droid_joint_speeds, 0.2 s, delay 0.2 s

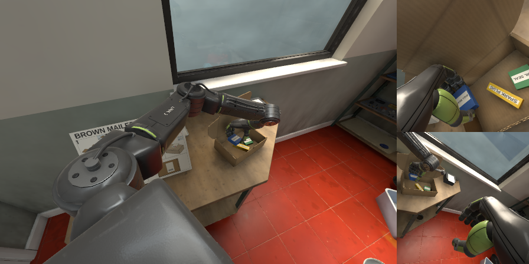R joints 89 64 -52 117 95 -77 14, 437 -200 425, 13 11 -99, 74 65 17, 37, tips 15 21 124, 21 73 125, 4 73 125, -12 74 122, -28 76 109. L joints 83 29 -100 74 64 -102 124, 544 262 119, -15 -1 -99, -17 -98 4, 47, tips 15 -15 125, 21 -77 126, 4 -75 126, -13 -74 121, -27 -71 110. Torso joints 451. Base. Head 46 46. Camera 80 57 641, 48 50 -72, 72 -70 0

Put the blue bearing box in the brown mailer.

[0.00, 0.00, 0.00, -0.01, 0.00, 0.00, 0.00, 0.61, 0.000, 0.000, 0.000, 0.000, 0.000, 0.000, 0.000, 0.000, 0.000, 0.000, 0.000, 0.000, 0.000, 0.000, 0.000, -0.23, -0.06, -0.03, -0.19, -0.14, 0.22, 0.00, 0.67, 0.000, 0.000, 0.000, 0.000, 0.000, 0.000, 0.000, 0.000, 0.000, 0.000, 0.000, 0.000, 0.000, 0.000, 0.000, 0.000, 0.000, 0.000, 0.00, 0.00, 0.00]
